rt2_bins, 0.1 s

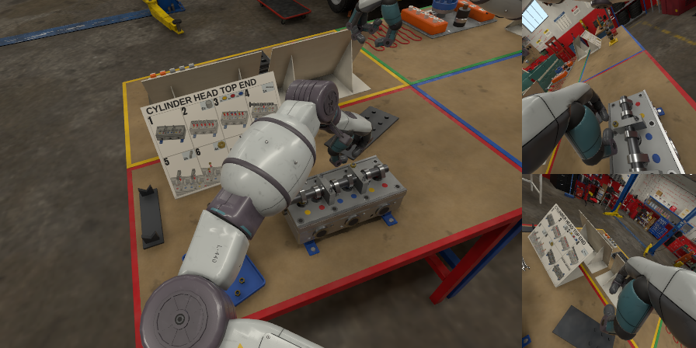R 797 -257 363, -1 0 -100, 98 20 -1, 13, tips 24 35 134, 26 82 135, 9 55 92. L 653 -49 176, 1 0 -100, 4 100 0, 7, tips 24 -39 133, 26 -79 135, 9 -55 92. Base. Camera 304 428 752, 58 -35 -73, -59 -80 -9

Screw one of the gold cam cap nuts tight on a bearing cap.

0 128 128 128 128 128 128 226 128 128 128 128 128 128 128 128 128 128 128 127 129 128 141 239 128 128 128 128 128 128 128 128 128 128 128 128
